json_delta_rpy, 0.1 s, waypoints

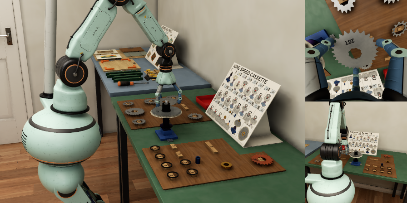R 422 -6 109, 0 1 -100, 87 50 0, 111, tips 0 -66 147, 53 30 147, -55 31 147. Base. Camera -362 -1550 718, 40 86 -33, 91 -42 -1

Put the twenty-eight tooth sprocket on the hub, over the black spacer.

{"arm": {"position": {"x": -21.1, "y": -44.8, "z": 59.8}, "rotation": {"roll": -0.2, "pitch": 0.3, "yaw": 0.0}, "grip": 0.68, "thumb": {"thumb_x": 0.0, "thumb_y": 1.9, "thumb_z": 0.8}, "index": {"index_x": -4.7, "index_y": -2.0, "index_z": 0.2}, "middle": {"middle_x": 5.0, "middle_y": -2.4, "middle_z": 0.6}}, "base": {"forward": 0.6, "left": 0.2, "turn_left": 0.0}}
